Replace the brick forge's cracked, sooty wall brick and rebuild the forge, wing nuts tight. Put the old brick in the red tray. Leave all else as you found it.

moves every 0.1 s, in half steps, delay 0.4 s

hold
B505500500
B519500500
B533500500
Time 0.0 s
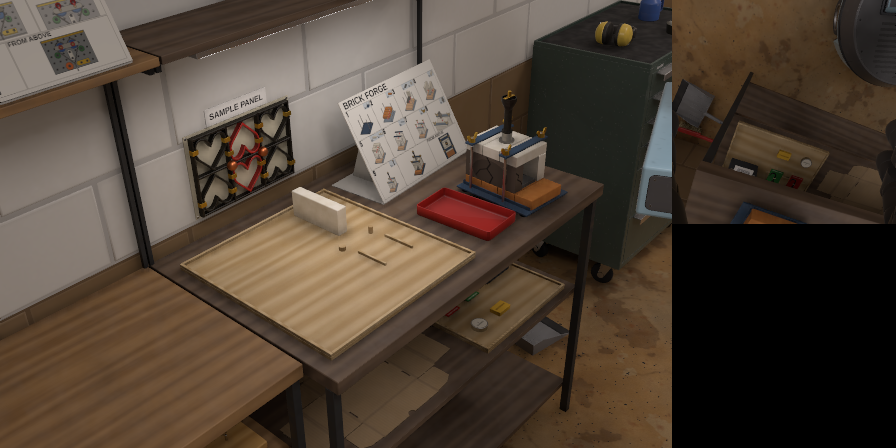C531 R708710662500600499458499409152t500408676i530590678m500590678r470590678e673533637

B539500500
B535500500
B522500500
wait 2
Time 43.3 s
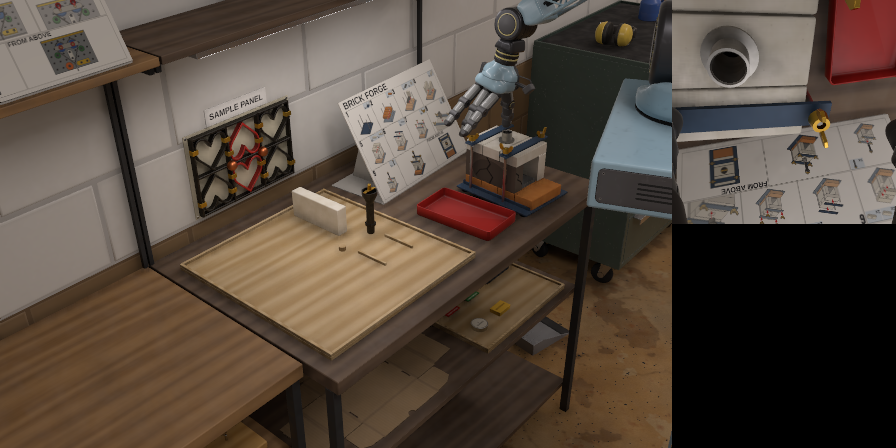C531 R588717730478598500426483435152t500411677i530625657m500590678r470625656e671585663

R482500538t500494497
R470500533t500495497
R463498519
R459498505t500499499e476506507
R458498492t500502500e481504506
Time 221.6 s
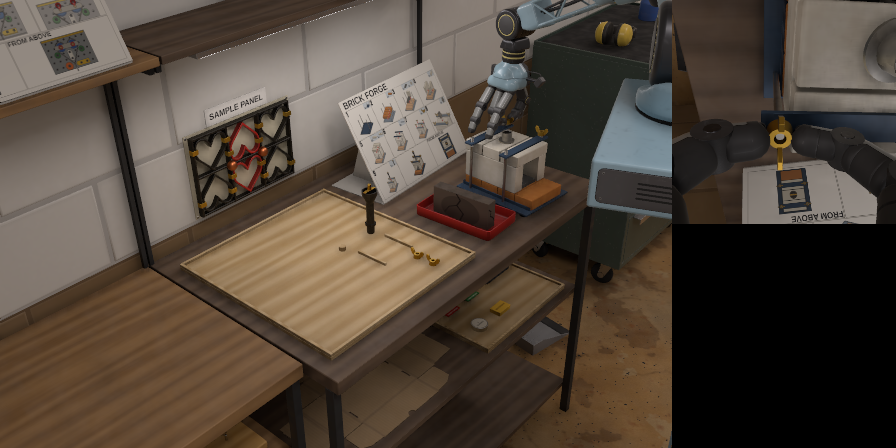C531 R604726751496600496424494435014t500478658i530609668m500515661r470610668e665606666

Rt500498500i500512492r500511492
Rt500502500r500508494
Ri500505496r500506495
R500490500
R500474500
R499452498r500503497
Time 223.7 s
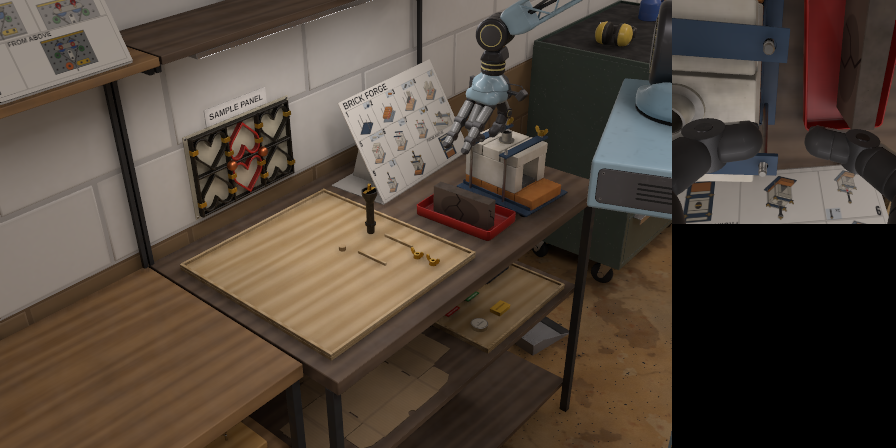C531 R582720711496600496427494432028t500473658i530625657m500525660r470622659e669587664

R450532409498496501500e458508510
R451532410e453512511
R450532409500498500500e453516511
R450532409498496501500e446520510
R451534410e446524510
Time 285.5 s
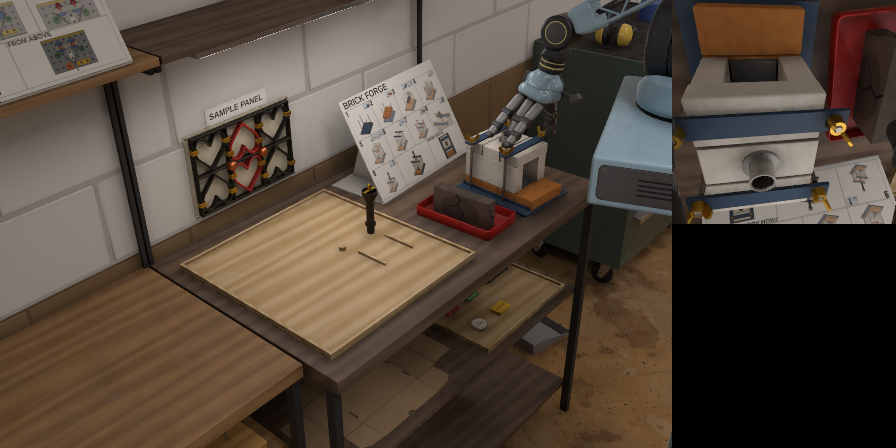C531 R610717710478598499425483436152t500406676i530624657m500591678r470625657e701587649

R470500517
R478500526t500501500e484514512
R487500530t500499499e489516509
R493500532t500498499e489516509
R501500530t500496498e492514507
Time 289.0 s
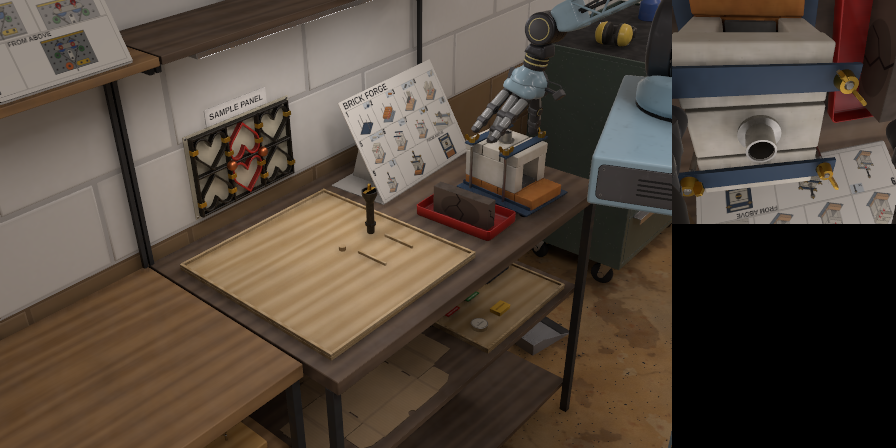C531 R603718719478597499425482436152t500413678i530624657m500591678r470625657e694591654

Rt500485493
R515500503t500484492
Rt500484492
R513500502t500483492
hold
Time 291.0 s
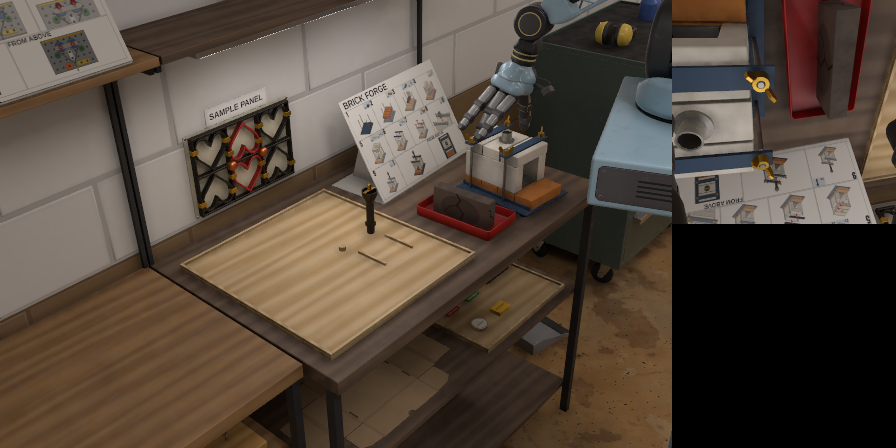C531 R590709702478598500425483436152t500406675i530624657m500591678r470625657e690579654

R484538479e485524513
R495538496e488528511
R493524511e487522510
R484508521e491516508
R484500525
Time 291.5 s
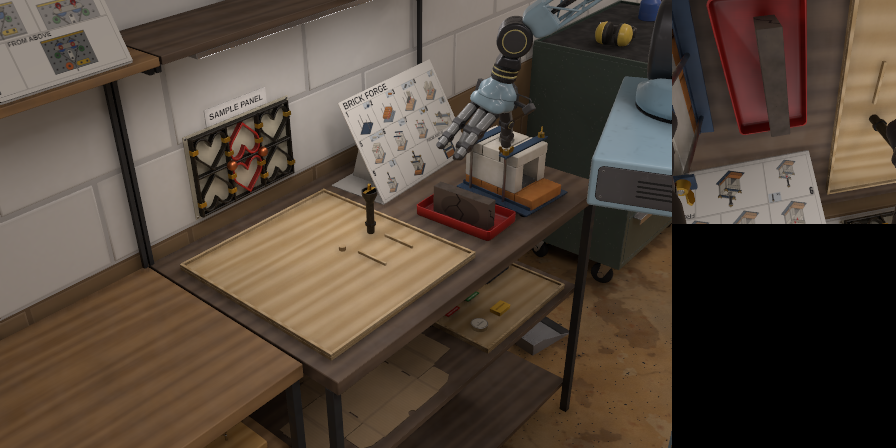C531 R576713684478598500425483436152t500407676i530624657m500591678r470625657e681576657

R492500526
R496500525
R500498528
R506500527
R511500524
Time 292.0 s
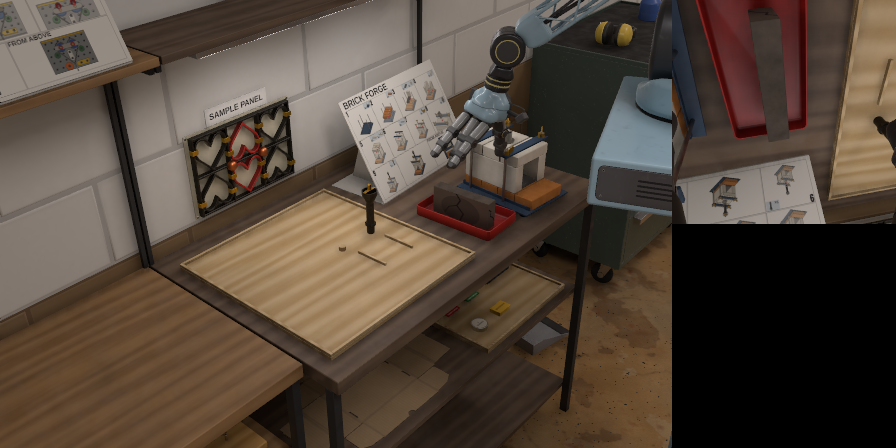C531 R573718687478598499425483436152t500407676i530624657m500591678r470625657e677581660

R517500518t500497499
R520500514t500495498e518508495
R520500511
R521500509t500491496
R522500506t500489495
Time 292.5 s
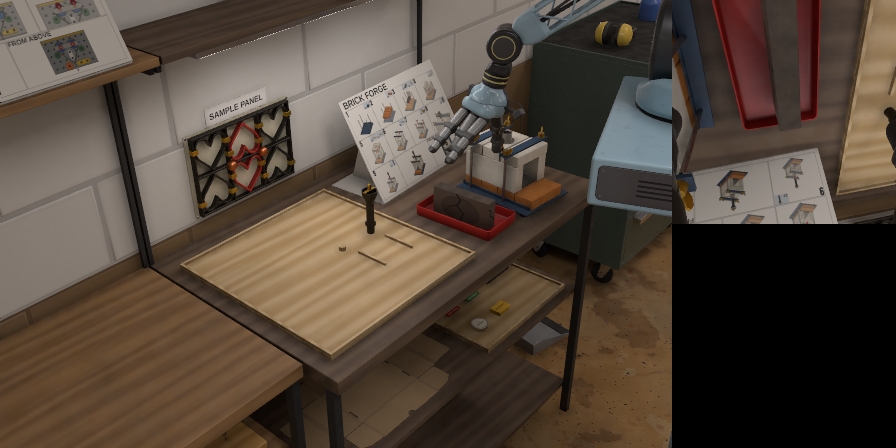C531 R573718693478598499425482436152t500410677i530624657m500591678r470625657e677583661

R520500502t500488495
R517500502t500486494
Rt500484493
Rt500483492
R511500503t500483491
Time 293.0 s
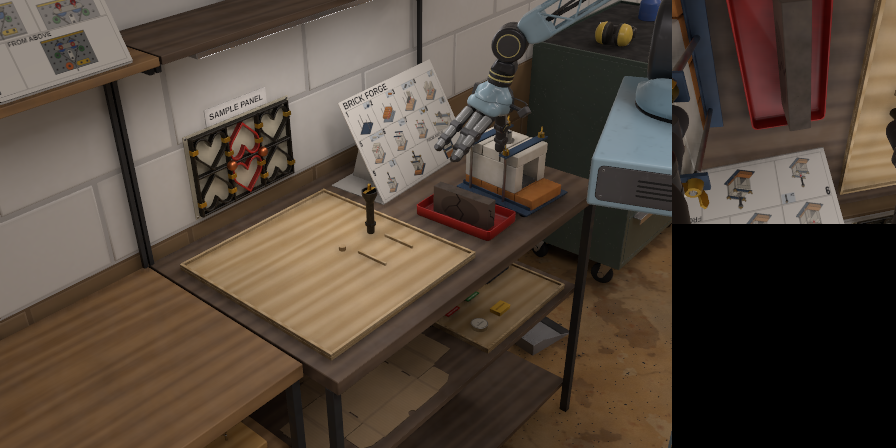C531 R577718695477597499426482435152t500414679i530624657m500591678r470625657e680584659

Rt500484491
R511500503t500484491
R503498505t500483491
R496494505t500483491
R496478505
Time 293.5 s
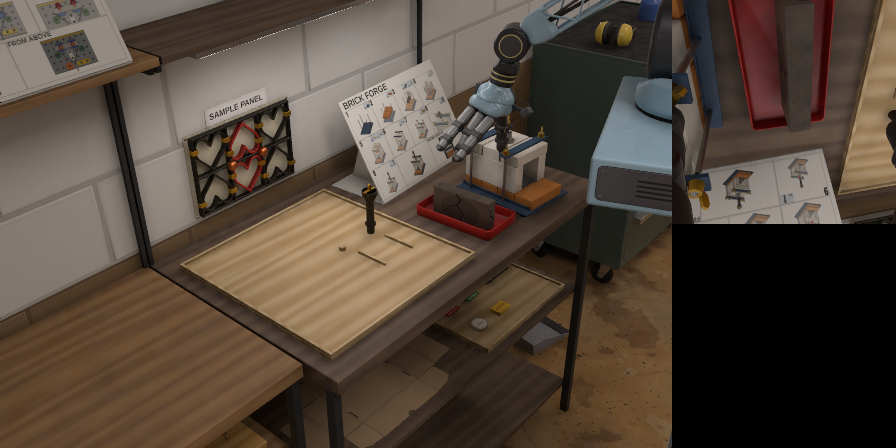C531 R577718695477597499427482434152t500411678i530624657m500591678r470625657e681584659

R497462502t500490494e501474495
R480458509t500499499e487478501
R455466521t500509505e468492512
R428482535t500512507e444508523
R420498537e431522528
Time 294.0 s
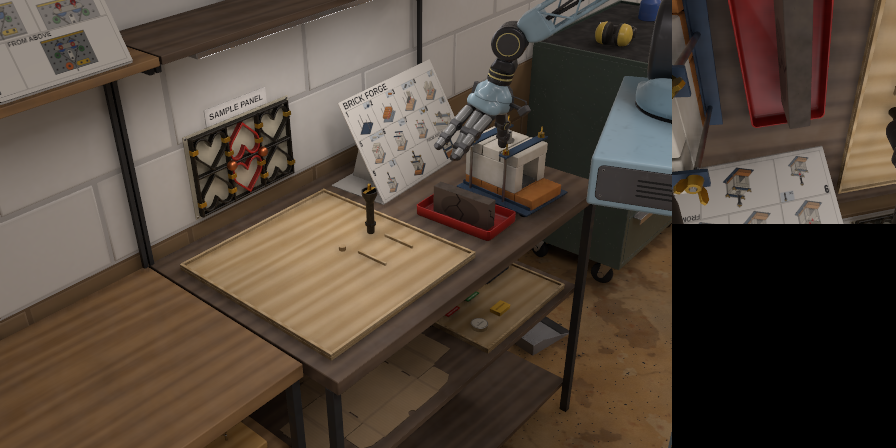C531 R576716696477597499426482435152t500398671i530624657m500591678r470625657e680583659

R435516531e442532524
R459530521t500504502
R483538510
R494536506t500501500
R493522511
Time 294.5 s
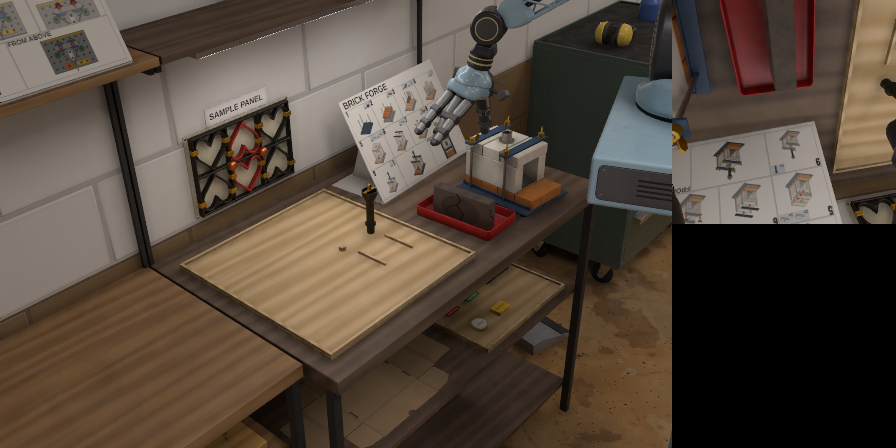C531 R561710703478598499425482436152t500405675i530624657m500591678r470625657e667585664

R484508521
R484500525
R492500526e489512504
R498498524e497512502
R501498527e498510501
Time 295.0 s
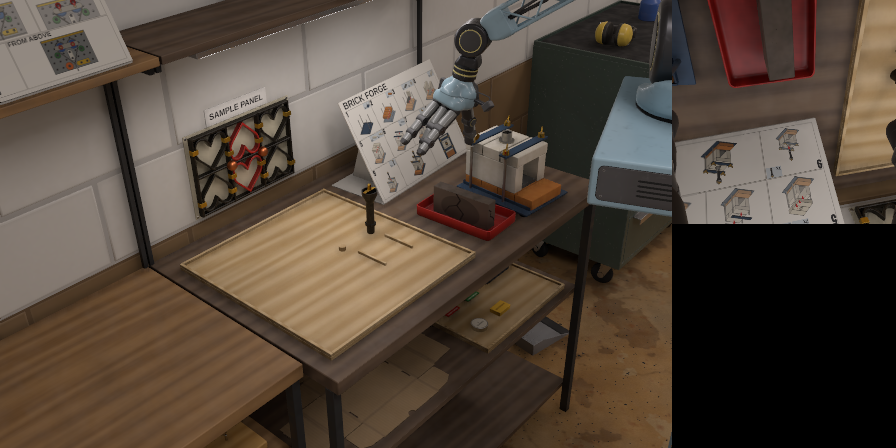C531 R557718706478598499425483436152t500408676i530624657m500591678r470625657e662590666

R505500525e498508501
R510500522t500497499e504508500
R515500519t500496499e511508499
R520500514t500495498
R520500511t500493497
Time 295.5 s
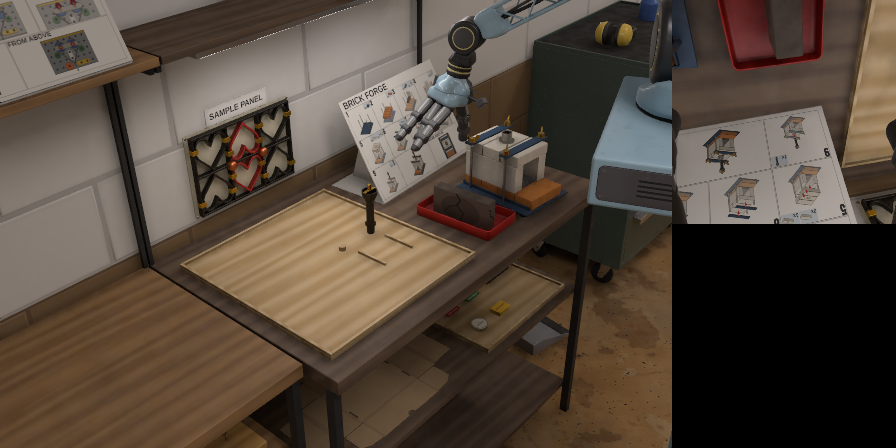C531 R554718713478598499425482436152t500410677i530624657m500591678r470625657e659593667

R521500509t500491496
R522502506t500488495
R523502503t500487494
Rt500485493
Rt500484492
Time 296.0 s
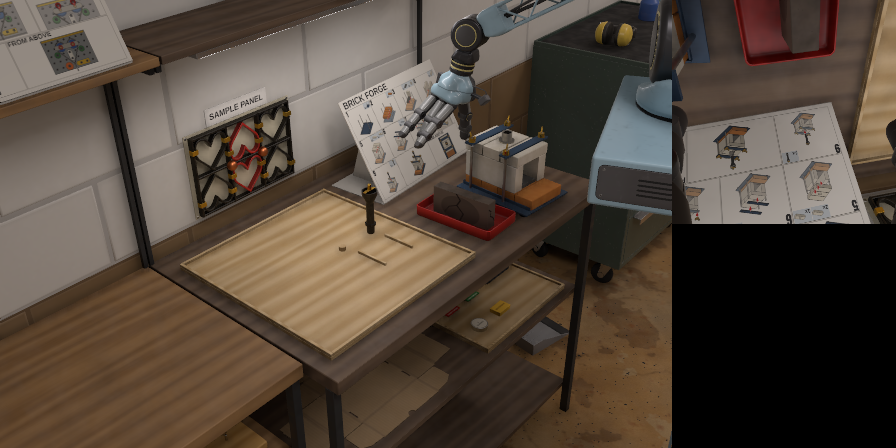C531 R557718716478598499425482436152t500414679i530624657m500591678r470625657e661595667

Rt500482491
Rt500481490
R514500504t500481490
R512500505t500489494m500498500
R503498505t500498497m500495500
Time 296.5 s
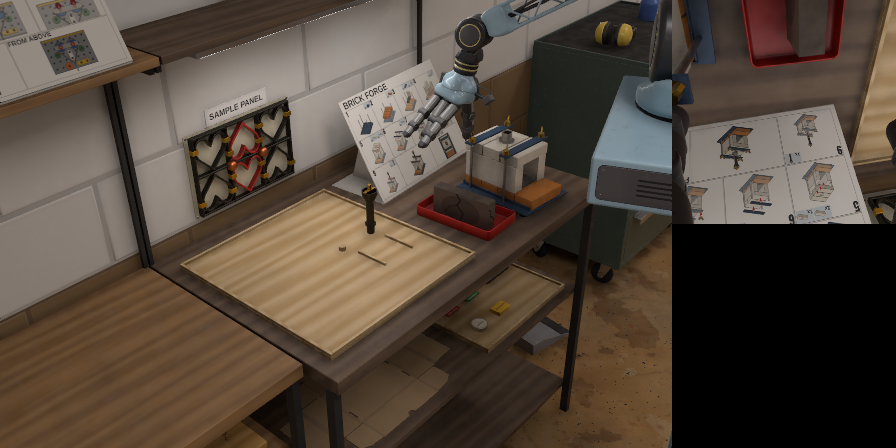C531 R559718717477597499426482435152t500414679i530624657m500591678r470625657e663595667

R495494507t500503498m500492500
R494480506t500507499m500490500
R496462500t500510499m500489499
R493448492t500510500m500489500e504468495
R487446482499500498500t500508500m500490500e501466495
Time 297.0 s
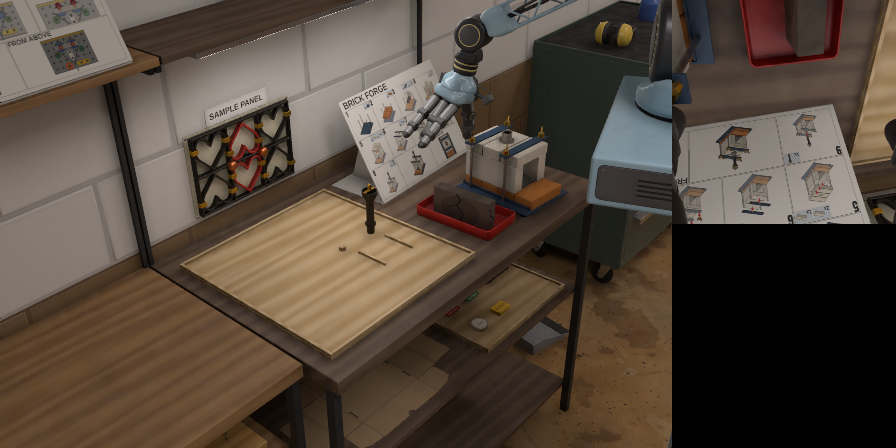C531 R558718717477597499426482435152t500413677i530624657m500588678r470625657e662595667

R471468461500498496500t500506500m500490500e481466499
R453494442499496494500t500506500m500489500e462478506
R441520425498496492500t500506500m500489500e448490509
R440534419498496492500t500507500m500489500e437498511
R439538417498494492500t500508499m500488500e430502510
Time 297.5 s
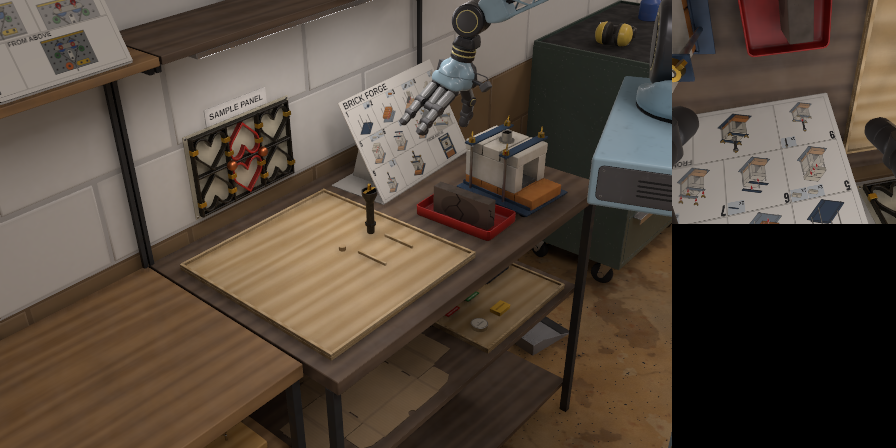C531 R557708716478598499425483436125t500424676i530624657m500572678r470625657e662588666

R437536418500494491500t500509499m500488500e429504508
R436538417500496491500t500509500m500488500e423506507
R434538418498496492500t500509500m500489500e418512505
R434538418498494492500t500509500m500495500e414516503
R437538418499494494500t500509500m500495500e415520500
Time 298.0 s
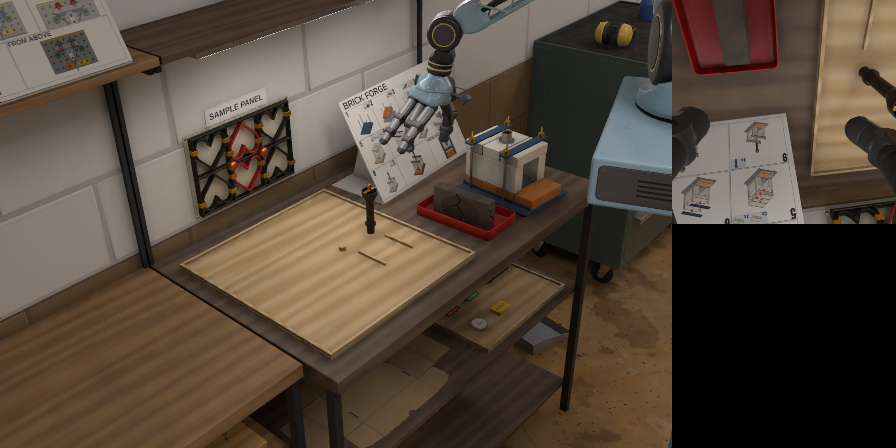C531 R542712696485599498427487433100t500432676i530624657m500556678r470625657e647585668

R444540426499496494500t500509500e423524498
R455540438499496494500t500510500e434524497
R471538461t500510500e452526497
R486532483t500506499i500498502m500489498r500498501e477526500
R497518495t500501500i500501500m500499500r500500499
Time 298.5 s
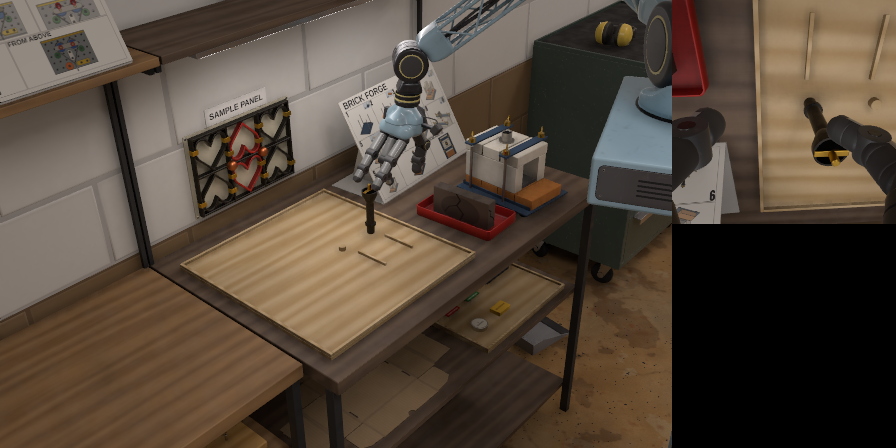C531 R525723674493600496429492430076t500444676i530624657m500543678r470625657e625588669

R502506499t500502500m500501500r500501499
Rt500502500
R500500500
R498500504
R486500512
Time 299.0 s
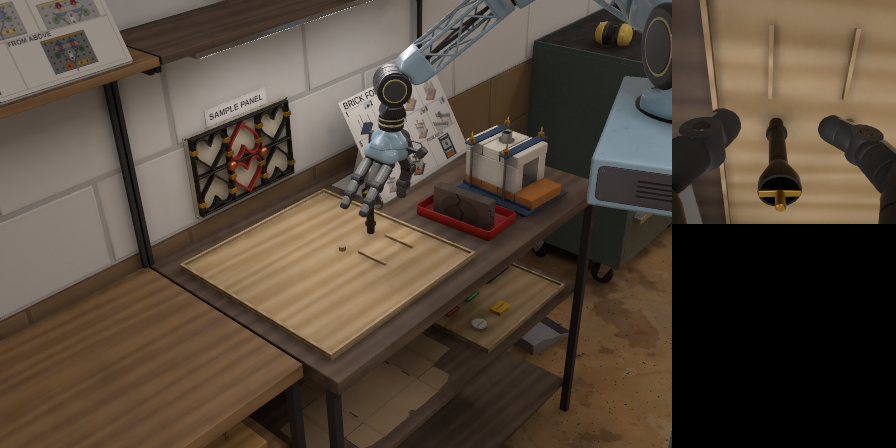C531 R518732665496600496430494429057t500455676i530624658m500535677r470623658e614594668

R474502524
R461504536e473522497
R454504545e470530496
R461504541e470528496
R470502529e475518496
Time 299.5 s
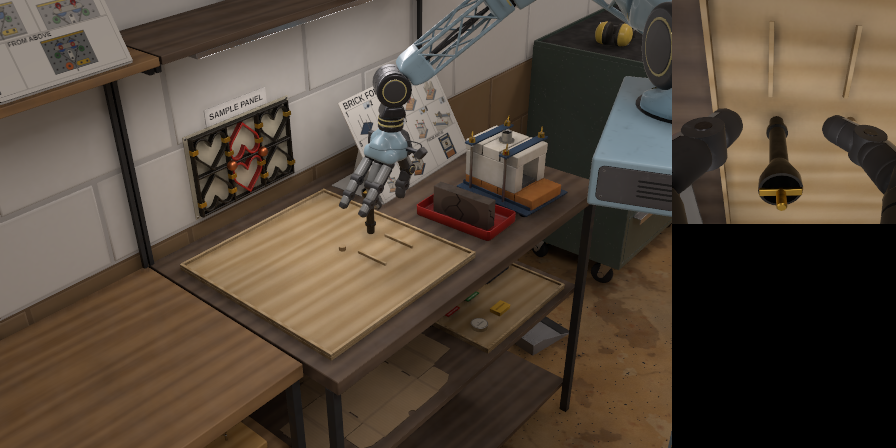C531 R517732666495600496430494429060t500456676i530624658m500540678r470625656e613595668

R483500514e485506497
Re497502499
hold
hold
Rt500502500m500498500
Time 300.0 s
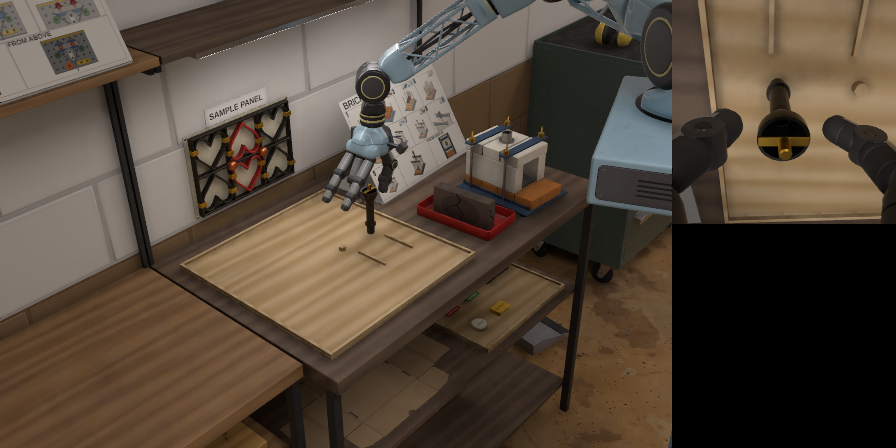C531 R506733676496600495430494429060t500456676i530624658m500540678r470625656e605601667

Rt500505500m500495500
hold
Rt500505500m500495500
Rt500505500m500495500
Rt500505500m500495500
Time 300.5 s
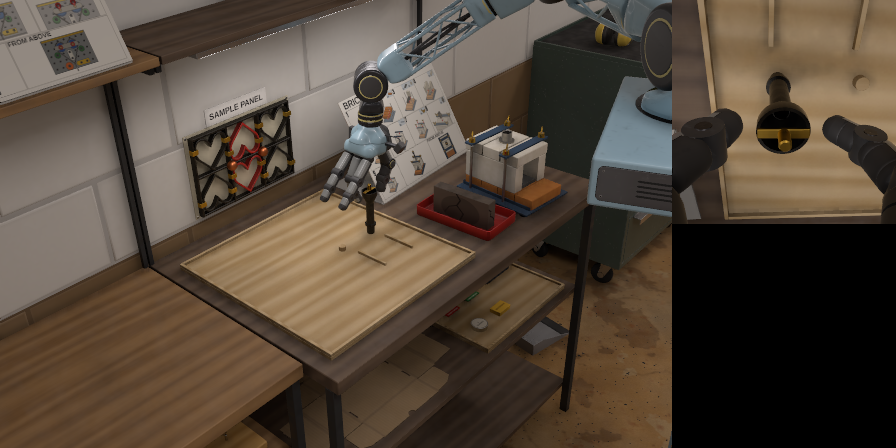C531 R506733676496600495430494429060t500457676i530624658m500540678r470625656e606601667

Rt500505500m500495500
Rt500505500m500495500
Rt500505500m500495500
Rt500505500m500495500
Rt500501500m500500501
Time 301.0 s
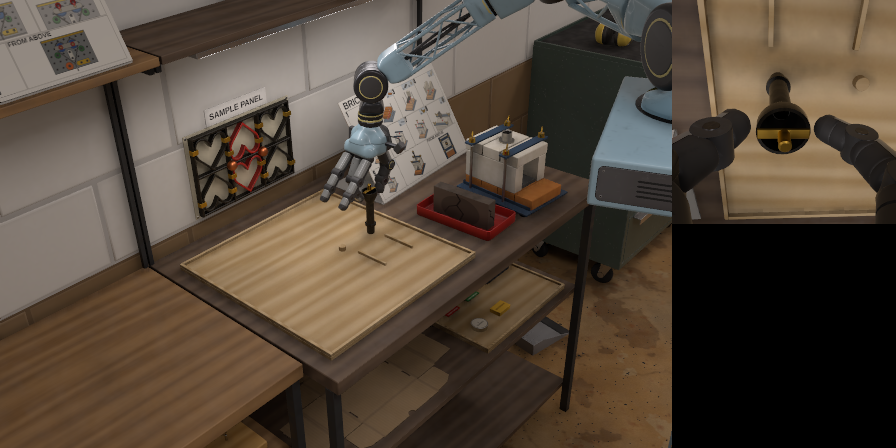C531 R506733676496600496430494428046t500463676i530624658m500533678r470625656e606601667

Rt500506498i500499500m500491497r500497503
Rt500512496i500496503m500480493r500493506
Rt500517494i500492506m500472489
R500498500i500493506m500474490r500493506
R500488500t500517495i500495504m500474490r500492506
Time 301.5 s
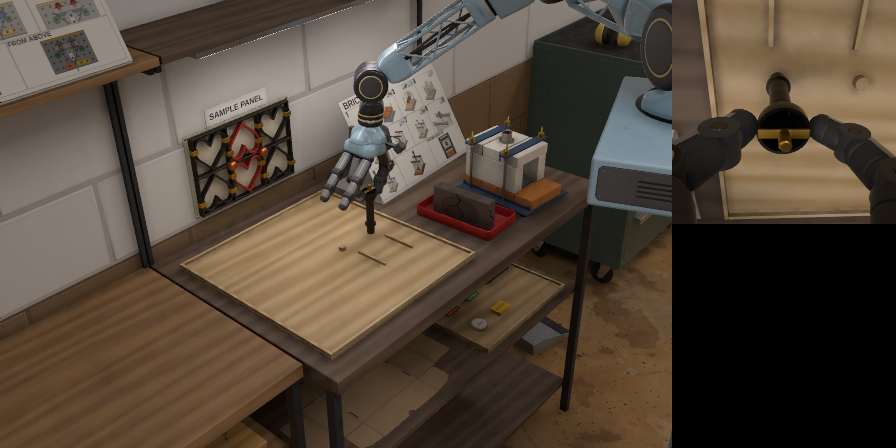C531 R506733676496600496430494428038t500468676i530624658m500529679r470625657e606601667

R500476500i500497502r500492506
R500470500i500497502r500492506
R503468501r500492505
R509460504i500497502r500493504e513476502
R520452511r500497502e527468503
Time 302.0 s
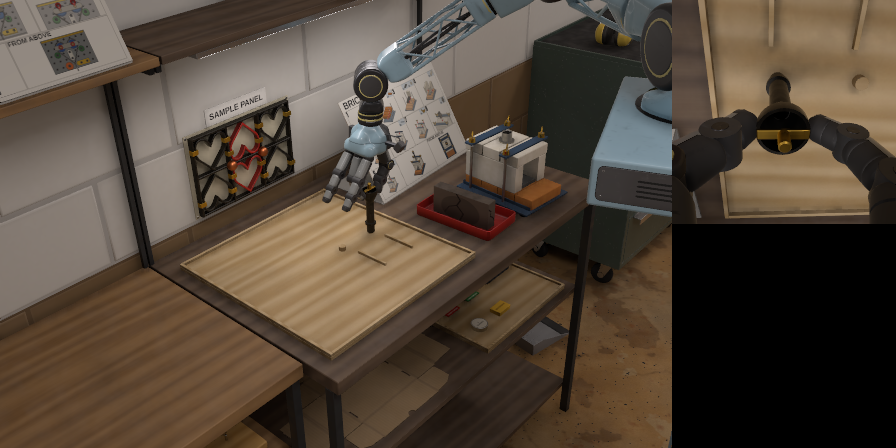C531 R506731676496600496430494428034t500469675i530611668m500527678r470613666e606600667

R546448524r500495503e550466506
R569450536500502500500e568464507
R585456544r500497502e579464505
R589458546499504498500e582466502
R591458547r500499500e582468499
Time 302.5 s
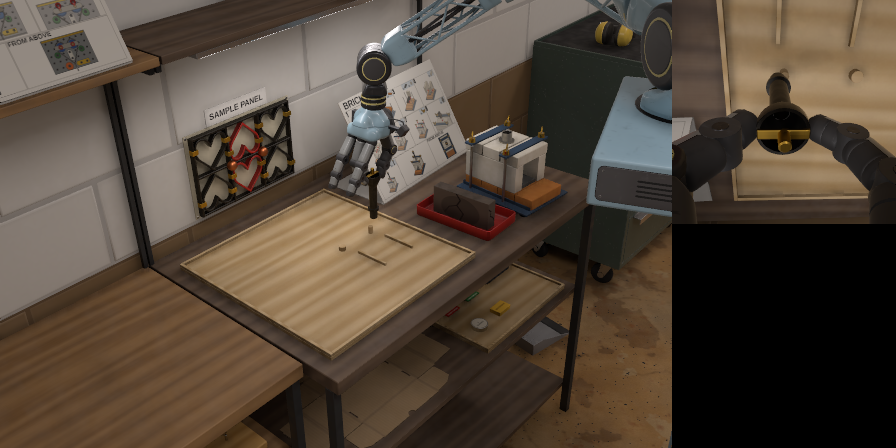C531 R511720679495600496430494428034t500470675i530607671m500527678r470606671e613591668

R590458548500502500500r500501499e580468496
R590458548500502500500e578468492
R591458547499504498500r500498501e575472490
R591458547e575472487
R590458548500502500500e572472484
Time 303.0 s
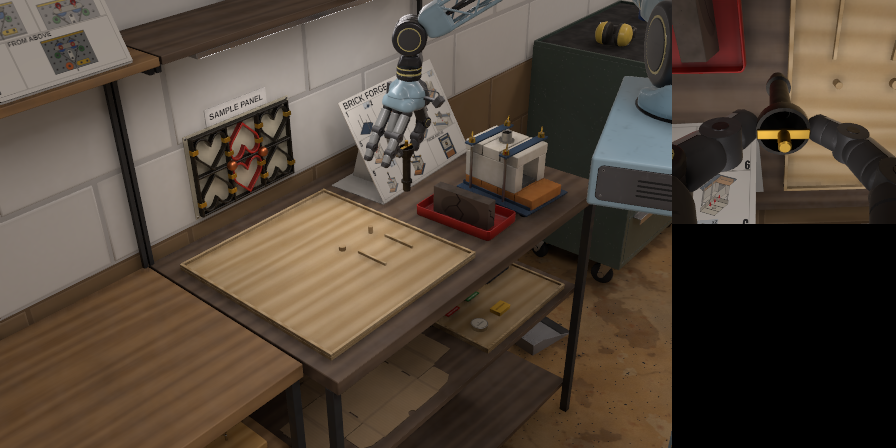C531 R532710690496600496429494430034t500469675i530607671m500527678r470602674e631584669

R590458548500504500500e569478484
R590458548
R590458548499502498500
R590458545499504498500e560482480
R589458546e559486478
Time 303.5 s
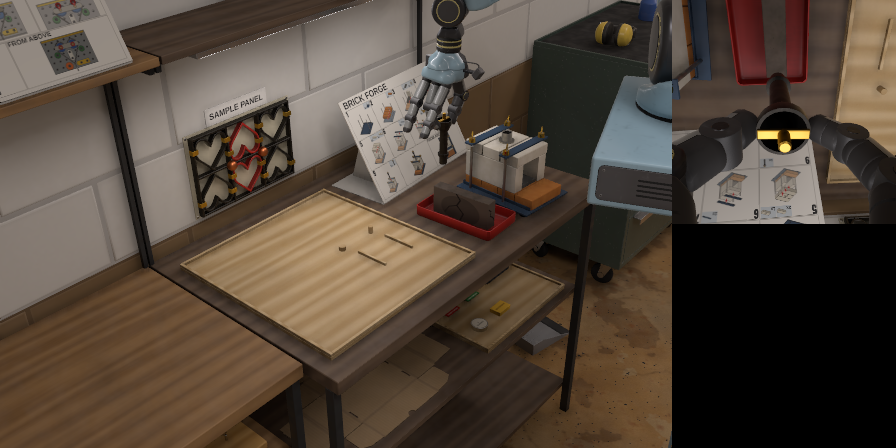C531 R560698705495600496427494432034t500469675i530607671m500527678r470600674e656575665

R589460546500502500500e554486478
R578468540500502500500e545490481
R566480534e533494486
R542502522499502498500e518506495
R520516511
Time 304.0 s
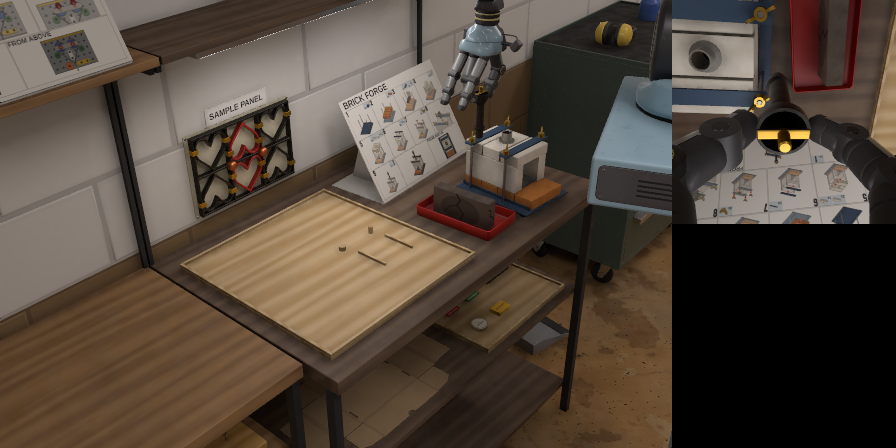C531 R582688717495600496425494434034t500470675i530607671m500527678r470600674e670570660

R506514503
R501504502502500499500
hold
R499498498
R500498500
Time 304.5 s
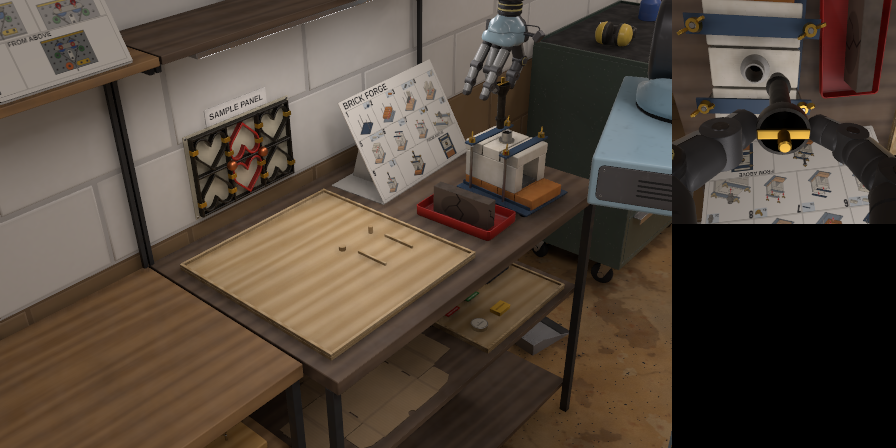C531 R594687723495600495424493435034t500469675i530607671m500527678r470600674e678571657

R511500507
R523504517
R528510521
R524514518
R513516511
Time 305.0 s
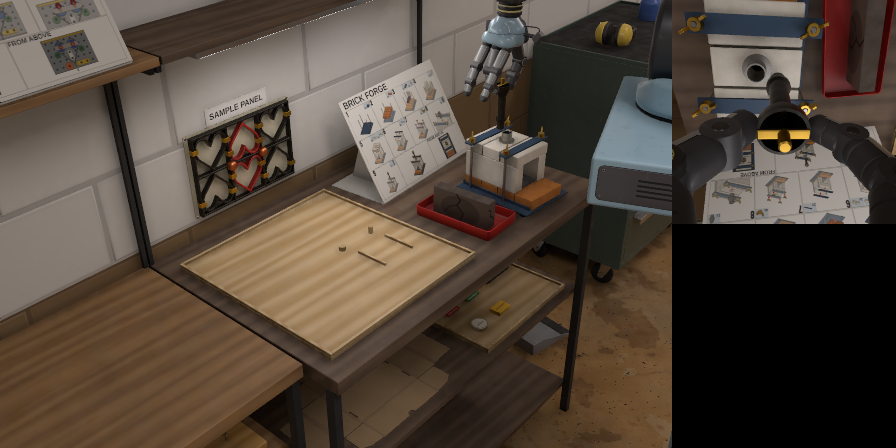C531 R595687724496600496424494435034t500470675i530607671m500527678r470600674e678571657

R504516502e504516502
R499516498
R499514498
hold
R499500498
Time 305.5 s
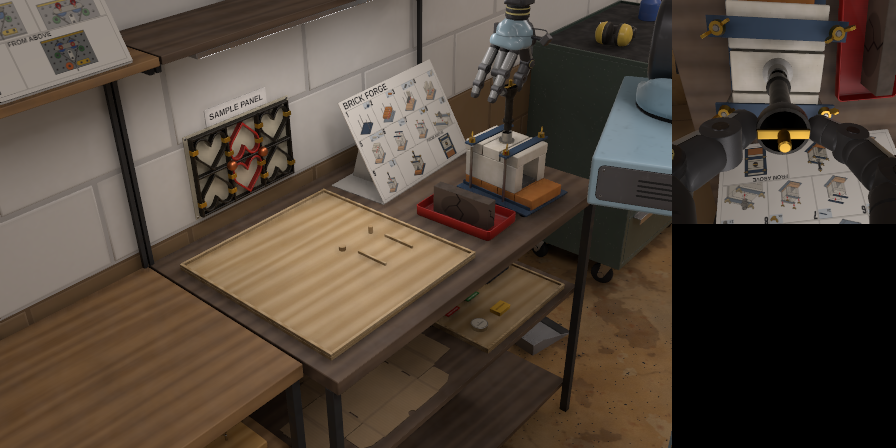C531 R600691728496600496424494435034t500470675i530607671m500527678r470600674e679573657

R500498500
hold
R500500500
R499510498
R499518498
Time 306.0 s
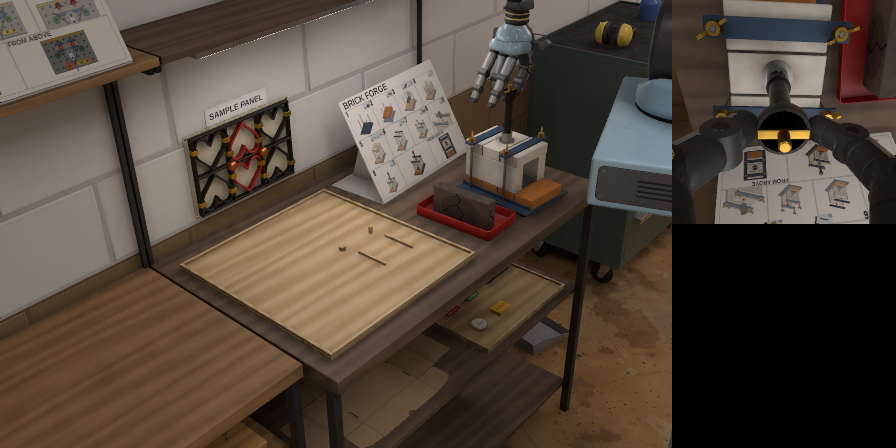C531 R600693728496600496424494435034t500470675i530607671m500527678r470600674e679576658

R500520500
R502516499
hold
hold
hold
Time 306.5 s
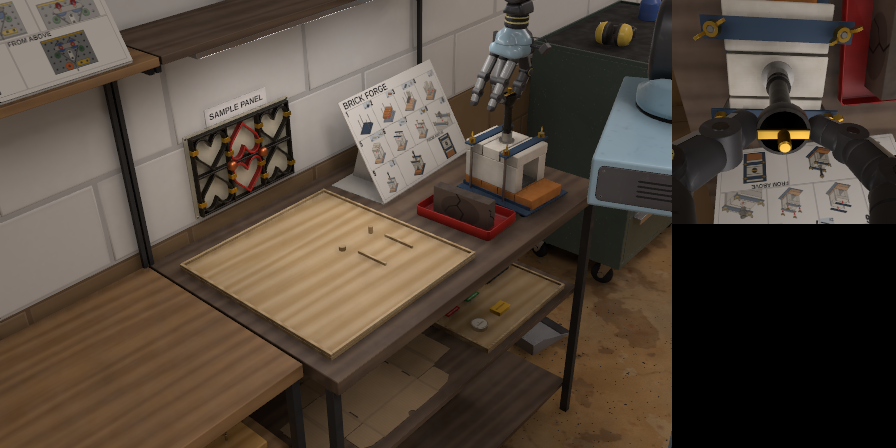C531 R600696728496600496424494435034t500470675i530607671m500527678r470600674e679577658

hold
R500500500t500508498m500486496r500499500
Rt500499500m500499500r500501500
Rm500501500r500501500
hold
Rt500499500m500501500r500499500
hold
Rt500495500i500501499m500505500r500501499
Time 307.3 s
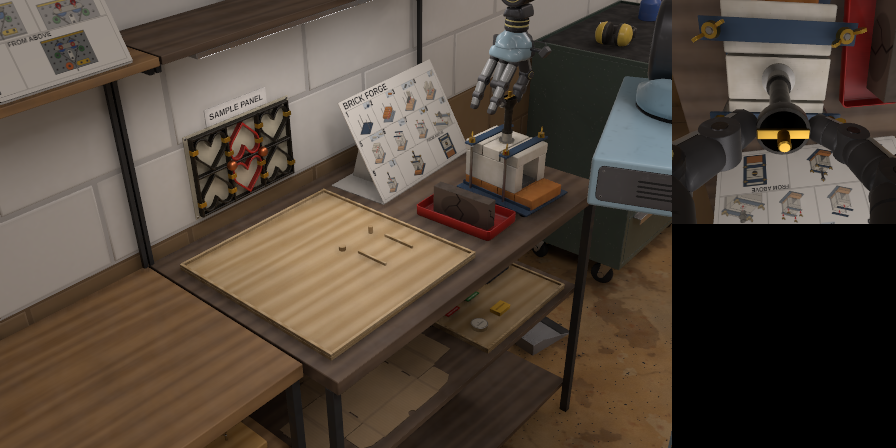C531 R600698728496600496424494435036t500468676i530607671m500528678r470600674e679578659

Rt500490500i500509493m500510500r500513492
Rt500487500i500513490m500513500r500516490
Rt500490500i500512491r500519487
Rt500495500i500511492m500506500r500513490
Ri500507494r500509492
R505498493r500505495
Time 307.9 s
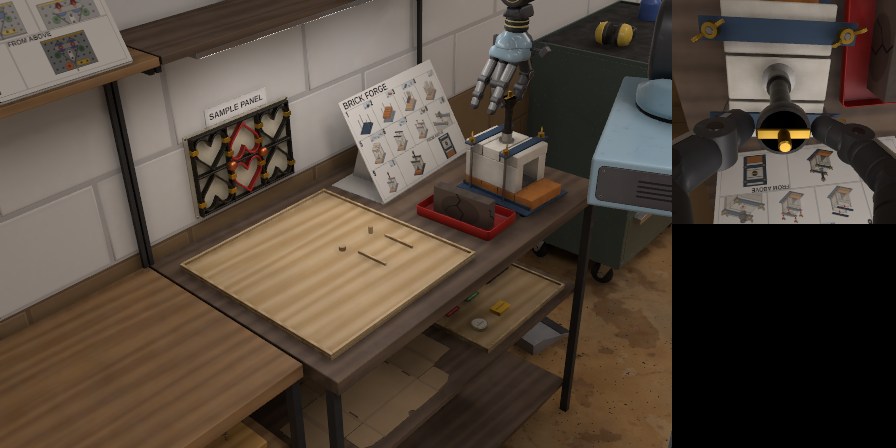C531 R600698728496600496424494435050t500462676i530610668m500535678r470606671e679578659

R513498483i500502498
R524496470i500505496r500502498e532490484
R534494460
R543492450i500503497
R548488443502500499500r500501500e549466465
